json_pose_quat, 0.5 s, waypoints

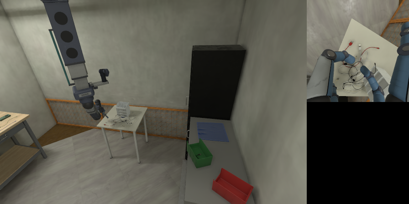R 132 494 915, 6 21 -98, 85 50 16, 24, tips 0 -20 133, 114 0 129, 0 20 133, -111 0 132. Base. Camera -4 -1476 2142, 38 78 -50, 88 -46 -6
{"arm": {"position": [0.132, 0.494, 0.915], "rotation": [0.027, -0.490, -0.865, -0.105], "gripper": 0.024, "thumb": [0.000, -0.020, 0.133], "index": [0.114, 0.000, 0.129], "middle": [0.000, 0.020, 0.133], "ring": [-0.111, 0.000, 0.132]}, "base": [0.000, 0.000, 0.000]}

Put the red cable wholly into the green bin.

{"arm": {"position": [0.132, 0.494, 0.776], "rotation": [0.007, -0.478, -0.877, -0.041], "ring": [-0.115, 0.000, 0.129]}}
